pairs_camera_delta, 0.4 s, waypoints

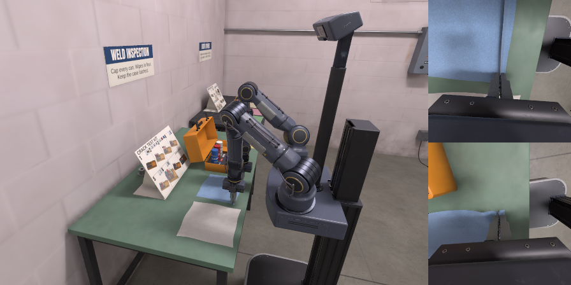R 165 227 1457, -2 92 40, 95 14 -27, 2. L 101 306 1273, -1 92 40, 95 14 -28, 2. Base. Camera 804, 2 -92 -40

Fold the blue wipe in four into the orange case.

R: position x=-17 y=-29 z=-6 rotation rx=+0.0 ry=+1.4 rz=-4.2 grip=+1 | L: position x=-17 y=-29 z=-7 rotation rx=+0.2 ry=+1.3 rz=-4.1 grip=+1 | base forward=+0 left=+0 turn_left=+0.0
